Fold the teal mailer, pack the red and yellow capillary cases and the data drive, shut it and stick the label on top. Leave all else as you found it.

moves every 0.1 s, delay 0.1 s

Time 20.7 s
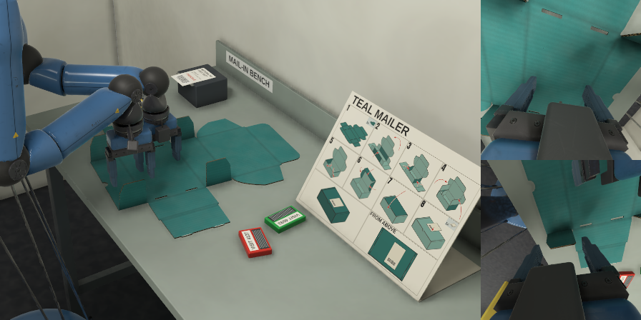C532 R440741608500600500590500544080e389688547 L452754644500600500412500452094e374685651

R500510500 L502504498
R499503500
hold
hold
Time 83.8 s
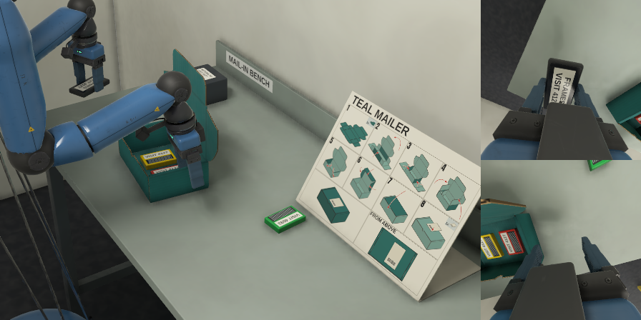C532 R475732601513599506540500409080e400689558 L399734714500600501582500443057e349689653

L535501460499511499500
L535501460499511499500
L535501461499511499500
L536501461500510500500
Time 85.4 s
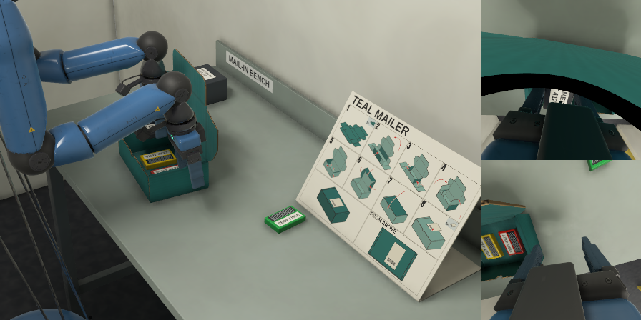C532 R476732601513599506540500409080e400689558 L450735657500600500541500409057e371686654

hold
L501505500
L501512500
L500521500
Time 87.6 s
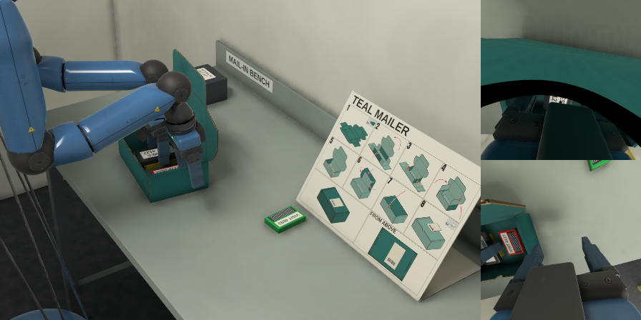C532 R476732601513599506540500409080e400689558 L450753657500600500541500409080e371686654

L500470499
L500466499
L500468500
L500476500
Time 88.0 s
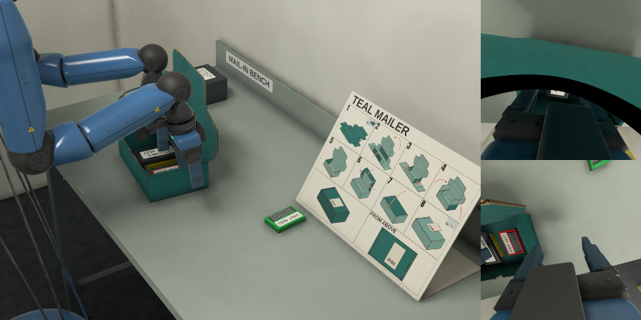C532 R476732601513599506540500409080e400689558 L450741657500600500541500409080e370686654

L500485500
L500493500
hold
hold
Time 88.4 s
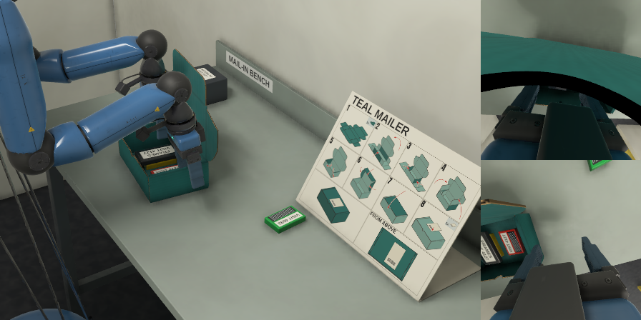C532 R476732601513599506540500409080e400689558 L450734657500600500541500409080e371686654

hold
B493504495
B482510487
B470517480
B463522475
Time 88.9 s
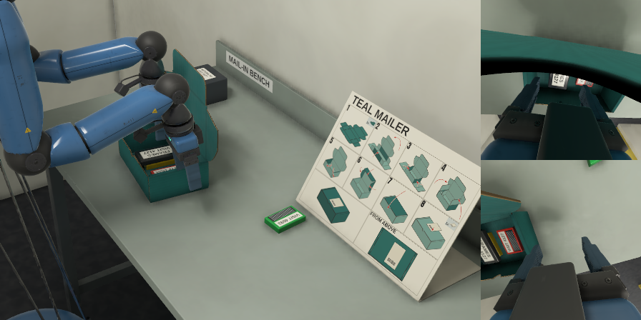C532 R473733599512599505539500408080e395689558 L449734655499600500539500408080e368686654

B459524472
B461522473
B467518478
R505502500 B478513485
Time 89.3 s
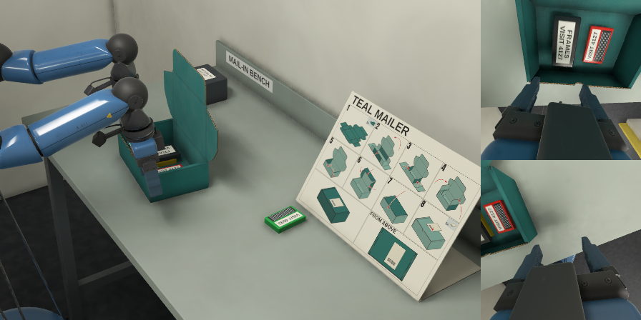C532 R451731591514599504531500405080e373689556 L431733649500600500532500405080e353686654

B491506493
hold
hold
hold
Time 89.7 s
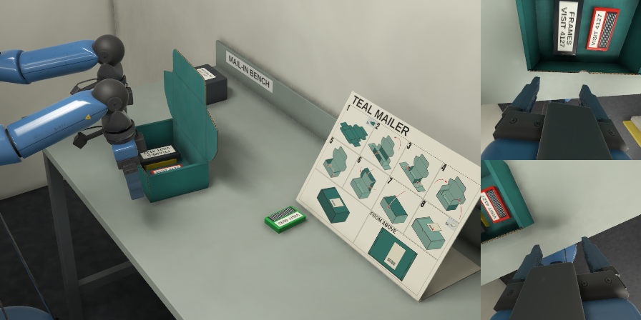C532 R445731589514599504529500404080e365689556 L427733648500600500529500404080e348686655

hold
hold
hold
hold
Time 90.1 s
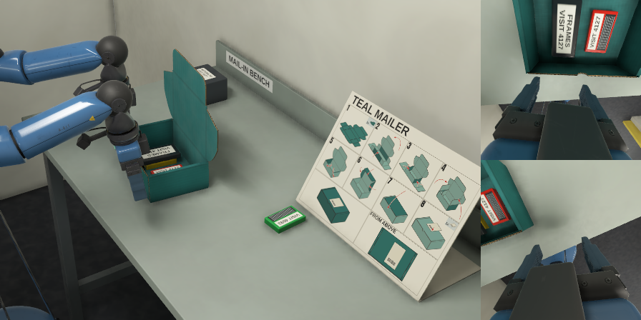C532 R445732589513599504529500404080e365689556 L427733648500600500529500404080e348686655

hold
hold
R502495507500499499500 L501498508501499498500
R503487515501499497500 L500495518502499494500
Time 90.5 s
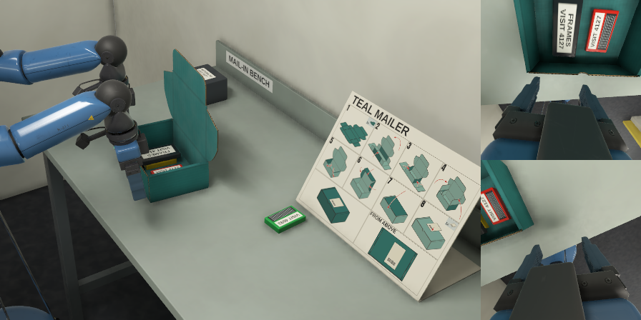C532 R445732589513599504529500404080e365689556 L427734648500600500529500404080e348686655

R506477527502498496500 L500492532504498490500
R509471536502497495500 L501490544505496487500
R512467542502497494500 L503488551506495485500
R513466543503497493500 L504488553507496484500
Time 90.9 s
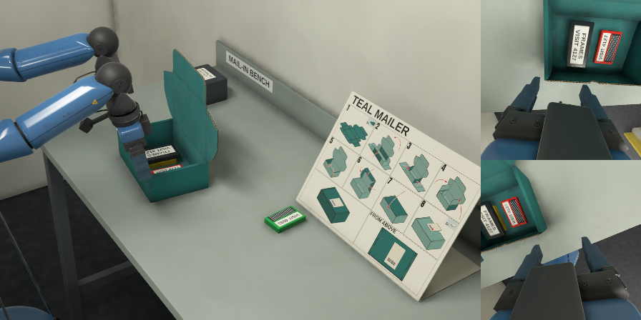C532 R448723600519598507532500405080e370688559 L428730661514599505533501406080e341687657

R514466543503497493500 L504487554507496483500
R513466543503497494500 L503486553507495484500
R512465543503497494500 L502486551507495484500
R512465542503497493500 L502487548507496485500
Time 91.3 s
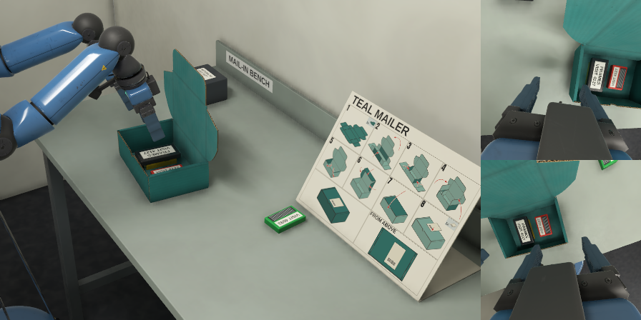C532 R454708619528595511536500407080e380686569 L430725684536592516540500408080e332688658

R512466543503496493500 L502490537505497489500
R512466543503496494500 L502494523503498492500
R512466542503497494500 L501497511502499496500
R512468538503497494500
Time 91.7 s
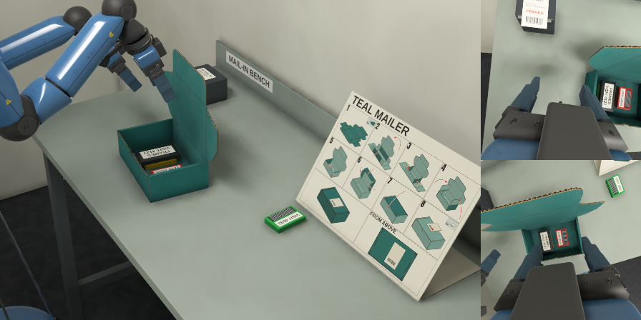C532 R459693638537591517541500409080e389681581 L430721700551583524544499410080e328689657

R508476529502498495500
R505484519502499496500
R502492509
R500497502
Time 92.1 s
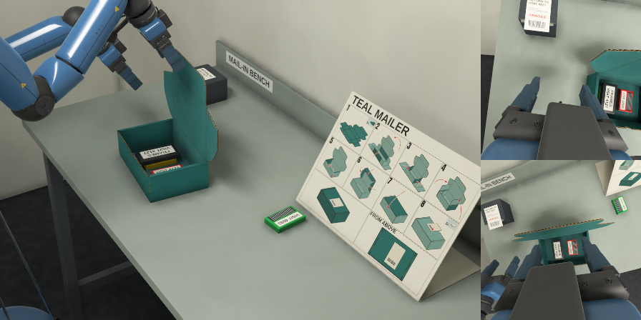C532 R464682652544588521543500410080e394675591 L430720701551582525544500410080e328689657

hold
hold
R504502502500500500514 L505500503501500498514
R508503504 L510501507502500495500
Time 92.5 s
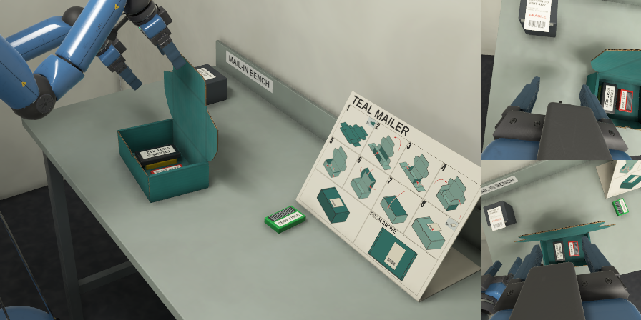C532 R464681652544587521544500410080e394675591 L431720701552582525544500410080e328689657

R514504507499500501500 L518501513504501491500
R519505508 L525501517505502488500
R517505507500500501500 L530501520505502485500
R511504505 L532501521506502484500
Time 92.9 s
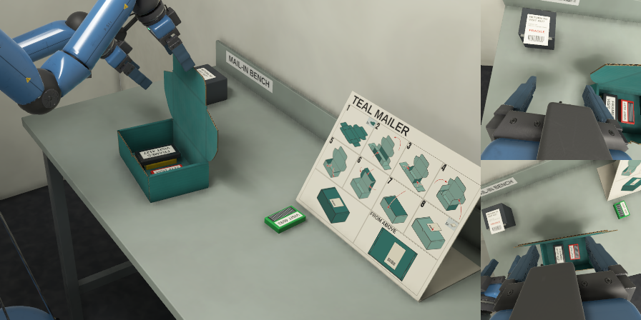C532 R469683655543588520544500410094e398673593 L438721706561574528543499409094e329689658

R505505502 L531501521506502484500
R500506500 L530500520506502484500
R497505499 L529500519506502484500
R495506498 L528499515506502486500
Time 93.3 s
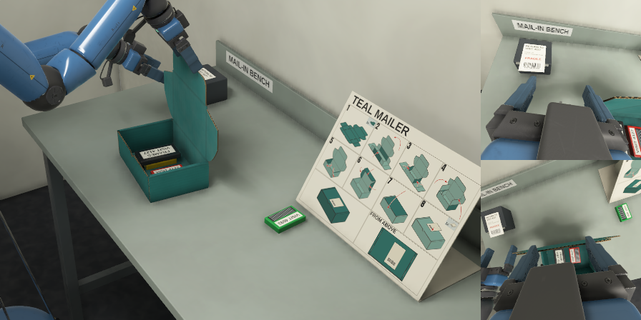C532 R473685656543588521543500410094e399672593 L452722715578555532539497408094e335688661

R492506496 L522500505504501491500
R489507495 L514501496501500496500
R489509495 L507500495500500498500
R489511495
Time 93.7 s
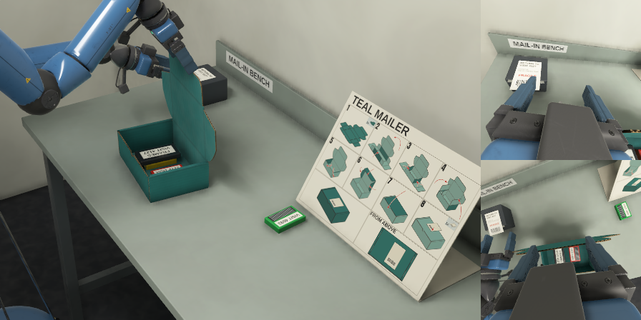C532 R469685654543588521543500410094e396674591 L461722718585541533537497407094e340687664

R487513494
R486516493
R485520493
R486525493
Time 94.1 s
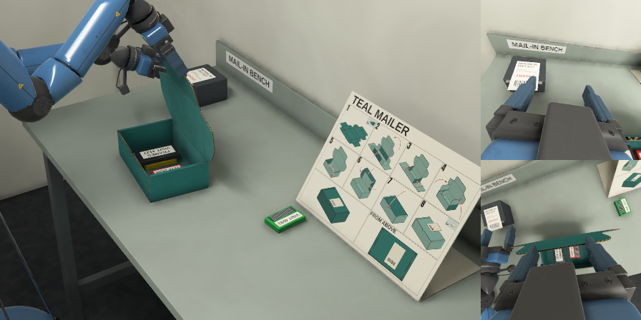C532 R464686652544587521543500410094e393677589 L461721717585540533537497407094e340687663

R487530494
R489531495
R490531496 L501500500
R492531497
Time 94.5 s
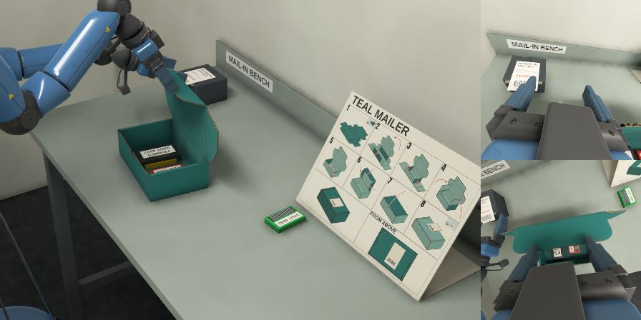C532 R458696649543588521543500410094e386681583 L462722718585541533537497407094e340687664

R498530499
R504529502
R508524504
R510519505
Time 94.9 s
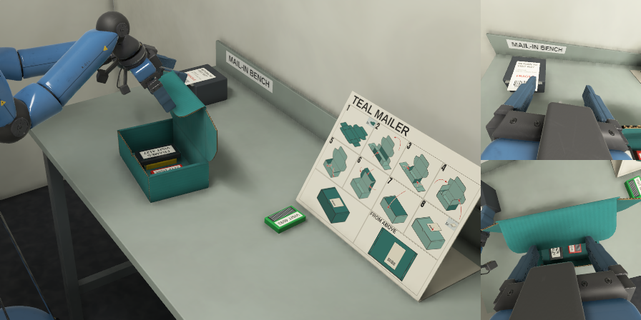C532 R457709648543588521543500410094e383683579 L461721717585541533537497407094e340687663

R511515505
R509510504
R497497498
R484485493 L500500500
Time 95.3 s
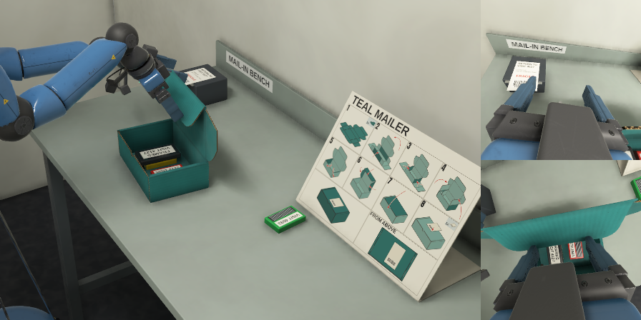C532 R461715650542588520543500410094e385682580 L462722717585541533537497407094e340687663

R481484491
R483488489
R490491478501500498500
R499493465503501495500
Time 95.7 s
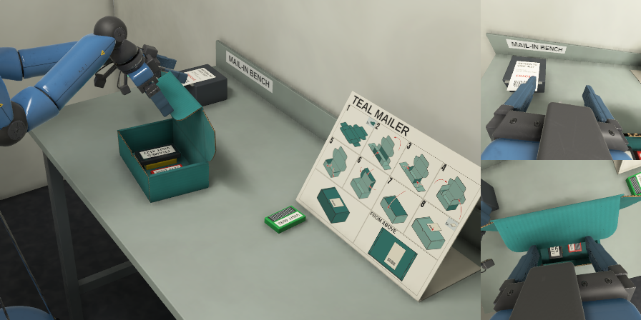C532 R454709647543588521543500410094e381684577 L461722717585541533537497407094e340687664

R512498456504501492500
R521502452504500490500
R525503451505500490500
R526503452505500490500
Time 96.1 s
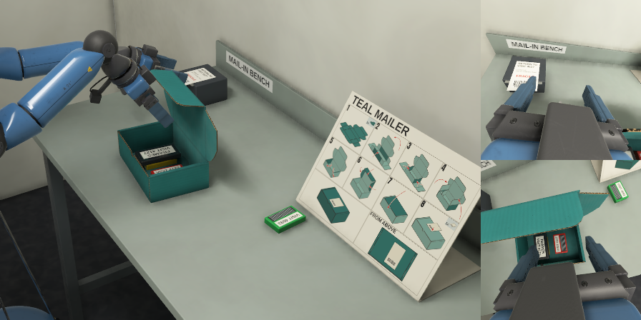C532 R458708629552582525543500410094e372688564 L462722717585541533537497407094e340687664

R525503453504500489500
R526504454504500489500
R532506459505500489500
R539508468506500489500
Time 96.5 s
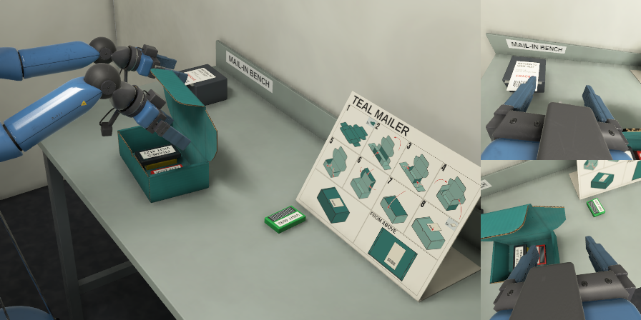C532 R471710606565569532544500410094e362689555 L462722717585541533537497407094e340687663

R546511484506499489500
R551513500506499490500
R553514508506498491500
R553514511505498491500
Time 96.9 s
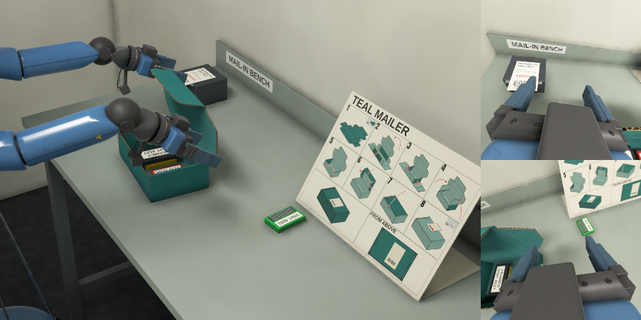C532 R489714600573557538545502411094e369688557 L461721717585541533537497407094e340687663

R551514512505498491500
R545513513505498492500
R528508514504499494500
R510503516
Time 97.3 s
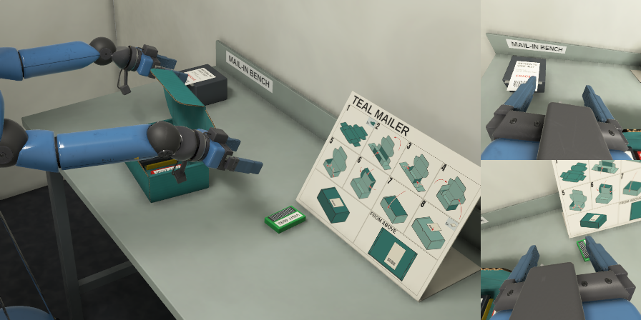C532 R511721605578544544548503412094e387685561 L462722718585541533537497407094e340687663

R501501512
hold
hold
hold
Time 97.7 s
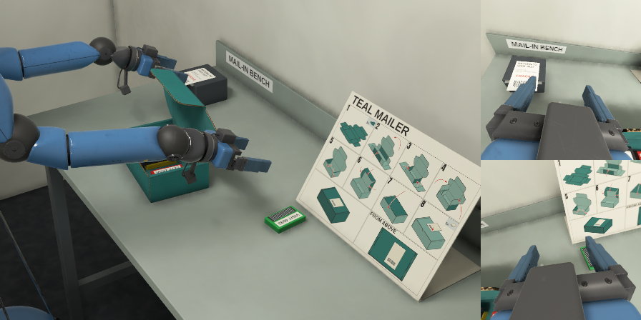C532 R513722609579541545548503412094e391684563 L461722718585541533537497407094e340687663

R499500504 L503500497
R498500507 L505500494
R498500507 L504500494
R498499505 L502499495
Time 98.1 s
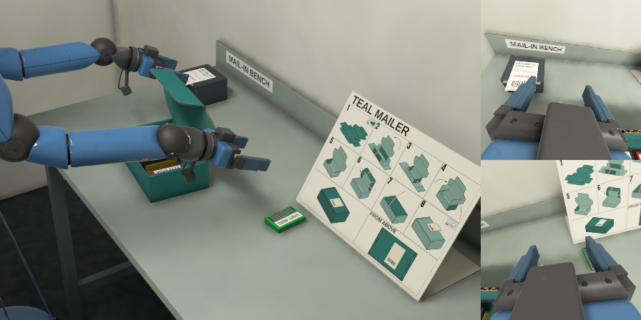C532 R513722610579541545548503412094e391684563 L463722716585541533537497407094e341687663

R497499503 L499499497
R496500502 L498499497
R494500501 L497500496
R492500500 L495500495
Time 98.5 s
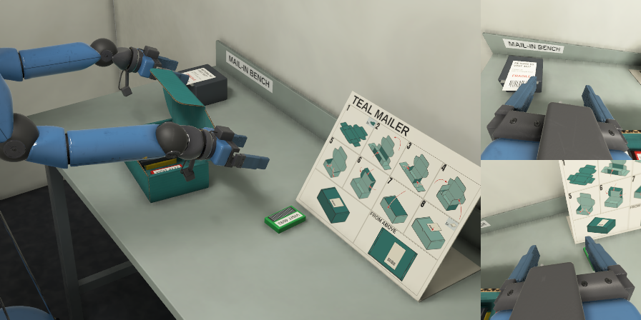C532 R512722611579541545549503413092e390684563 L463722715585541532537497407093e340687663

R490500499 L492500493
R488499499 L491499492
R485500499 L489499490
R482501500 L489499487
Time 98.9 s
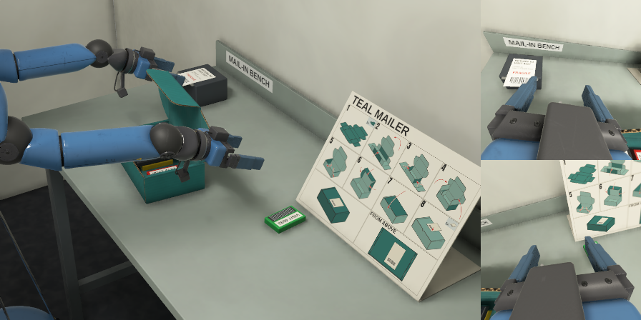C532 R509721610579541546549503413091e386685562 L460722713586541532536497407092e337688661

R479501503 L489500484
R479500505 L490499482
R479500506 L491500481
R479500509 L494499479
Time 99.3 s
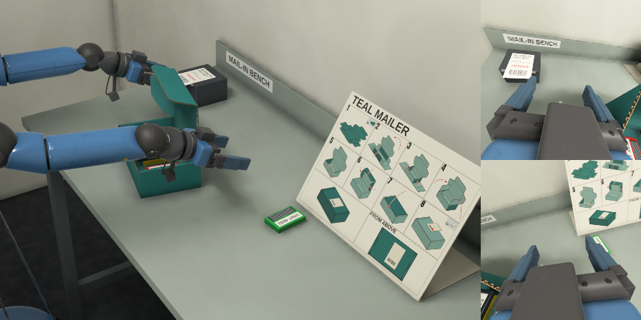C532 R501722610579541546549503413093e379687560 L455722706586541532536497407094e331689658

R481500512 L497500479
R484500514 L501500480
R487500517 L505500478
R490500516 L506501480
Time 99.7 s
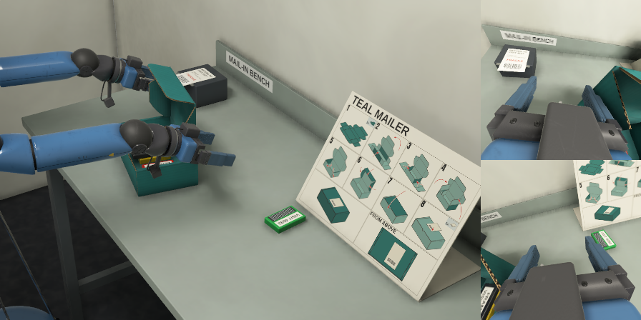C532 R493722615579541546549503413093e372688559 L453721698585541533538497407093e327689657

R493501509 L502502486
R493503503 L498503491
R490504500500498501500 L494504492500502501500
R487505498500497502500 L491505490499503502500
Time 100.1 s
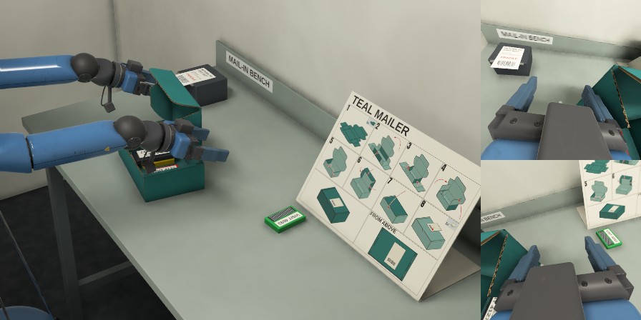C532 R490722618580541545548503412091e371688559 L454722693585540534538497408091e326689657

R485507497 L487507489498504502500
R483508496499497503500 L485508488498504503500
R480510495 L484510488498504503500
R480512495498497503500 L483512487499504504500
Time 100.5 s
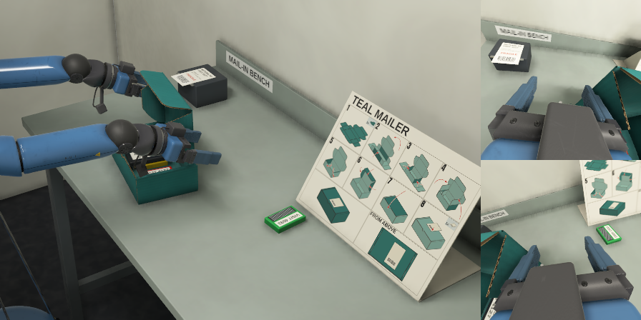C532 R483722615578541548551505414091e364689556 L448722690586541530536495407091e319688655

R480515496498497503500 L483516487499503504500
R481518496497498503500 L484518487499502504500
R483520497497498504500 L487519488500502505500
R484522498 L490519490500502505500
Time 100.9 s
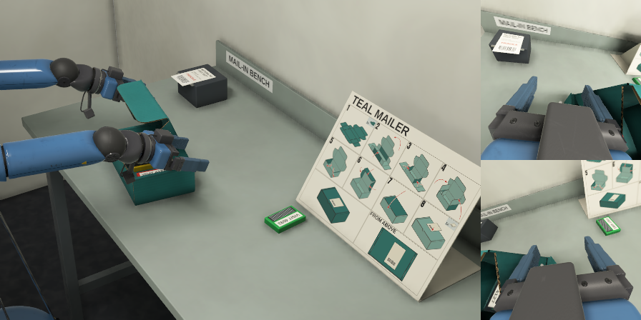C532 R477725612577542549551506415090e359689554 L441726687586542529534493406090e314688654

R487522499496498504500 L493519491
R490521501 L497516493500502504500
R493516502 L501511495
L504507497
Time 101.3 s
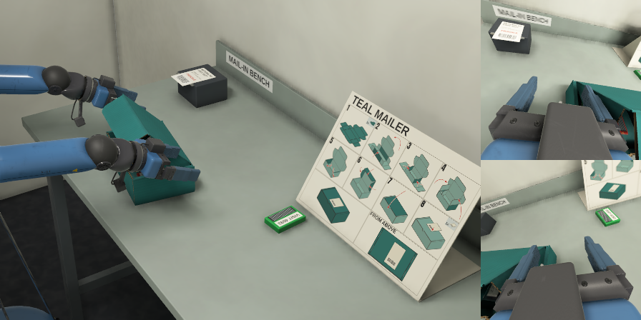C532 R472731610575544549552507415090e356688553 L436732684585545527534493406090e310687654

R498509504
R499508504497499502500
hold
hold
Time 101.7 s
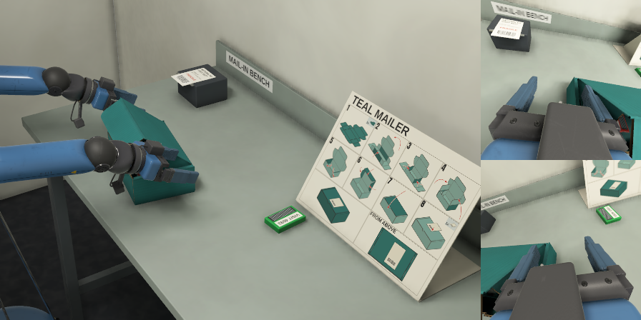C532 R472731610575545549552507415090e356688553 L436732685585545527533493406090e310687654

R506504495 L503498507
R511499488 L501494515
R508491489498501501500 L499488512501500502500
R498484492498502500500 L494482504501499502500
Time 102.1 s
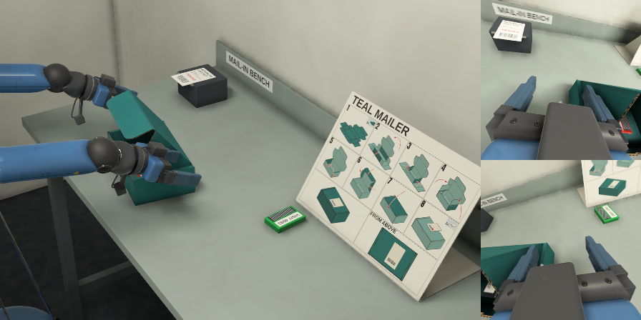C532 R474731608574546549552506415094e357689553 L436731688585546526533493406094e311687653

R488472492498504500500 L489470500502498502500
R482460491498506500500 L486458499502498502500
R481455490497507500500 L485452498502498502500
R481455490497507500500 L489452496502498502500
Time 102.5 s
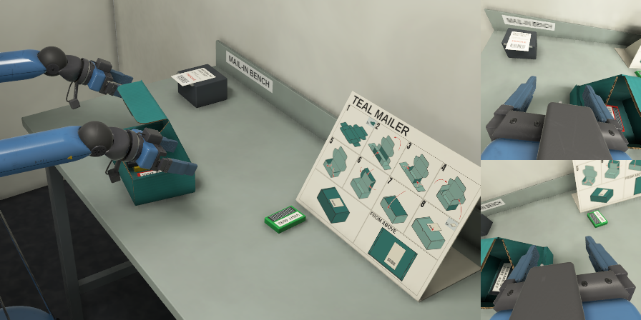C532 R469717604577548542546503411094e349687550 L431716688582549529535497406094e305686652

R479459498498507500500 L503461488501499502500
R476466510498506500500 L519472479501499502500
R474480525 L532486472
R473493538 L538498469
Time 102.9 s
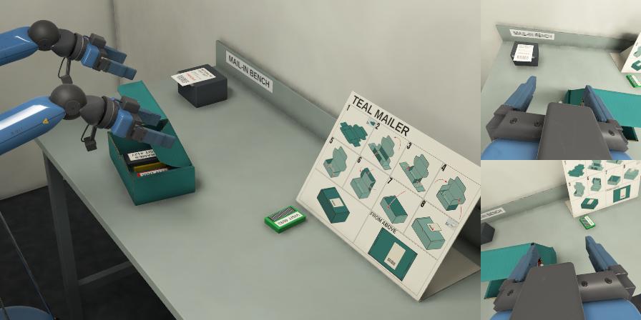C532 R460701604580550533538500407094e345686545 L433701683580550532537500407094e308687655

R474500543 L539504469
R476501541500500501500 L537505470
R481502530 L527503477
R487503519 L516503486
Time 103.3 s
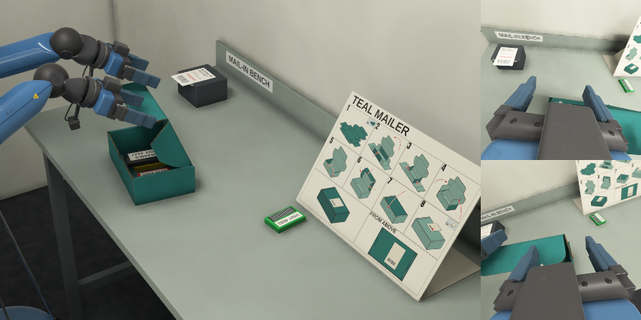C532 R448699622581550532536500407094e353687542 L451702668580550533538500407094e327689657

R491510509500499500500 L503510492499501502500
R492517502 L493518494498500505500
R489522497 L490520495497500507500
R486523494 L491520496496500509500
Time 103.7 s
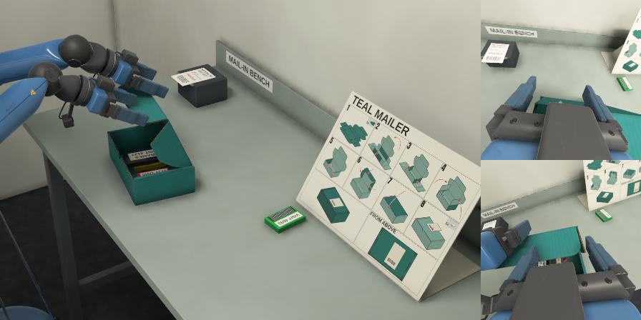C532 R444705625581550532537500407094e352687540 L452707665578555532538500407094e328689657

R486527493 L491527497495500512500
R487530494 L491536498496501515500
R491529496 L494542500497501516500
R495527498 L502531501497500513500
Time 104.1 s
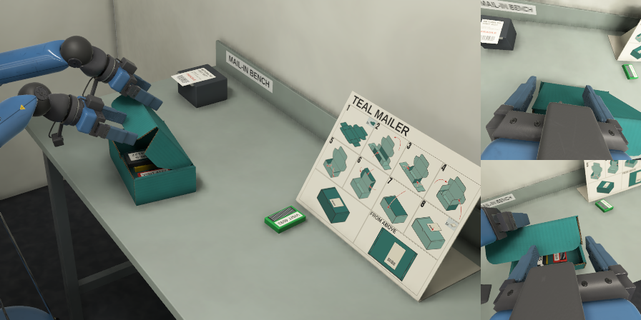C532 R438715623580550532537500407094e350686535 L448716663569568527537499407094e330689657

R497527499 L506527503496500511500
R498525499 L510521505496500509500
R498515499 L507513504498500506500
hold
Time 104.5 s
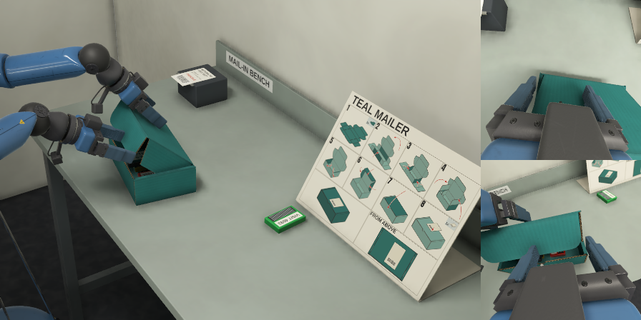C532 R436727622580550532537500407094e351685534 L451729665556580522538499407094e339688656

R500501500
hold
R501501500 L499501499
R504506500 L500504498500500502500
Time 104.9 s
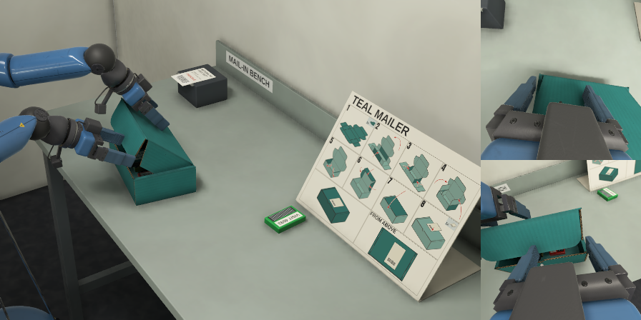C532 R436728622580550532537500407094e351685534 L451729665555580522538500407094e339688656

R507512499 L501507498500500503500
R507513499 L499507498
R505511500500500500500 L498505498
R502509501 L496505498
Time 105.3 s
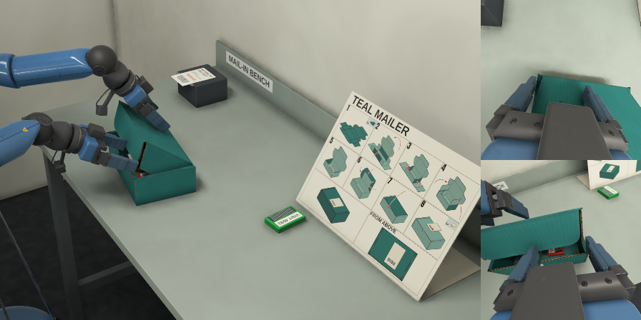C532 R438732622580550533538500407094e351686536 L452731664554581522538500408094e341688656

R500507500 L495505498
R499505500 L495505498
R498504499 L495506499
R496503499 L495507499
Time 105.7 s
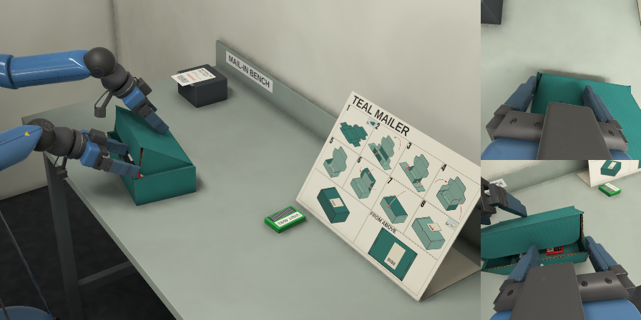C532 R438735622580550533538500407094e351686536 L451732663554581522538499408094e339688656

R495501498 L493506497
R496499497 L479496492
R495498495 L466485487
R490496491 L465487486
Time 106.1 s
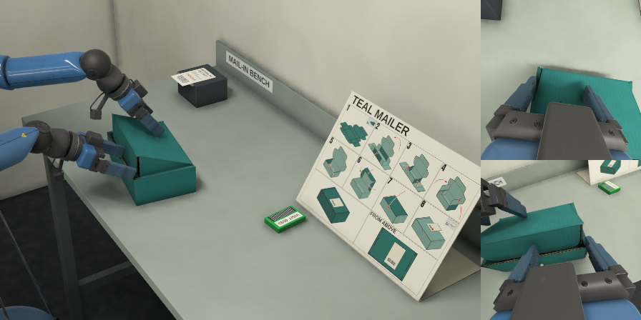C532 R436736621580550533538500407094e351685535 L447732662554581522538499408094e335688656

R484495487 L471496489500500501500
R483493485 L480508492
R486491485 L489516495
R493494491 L495519498
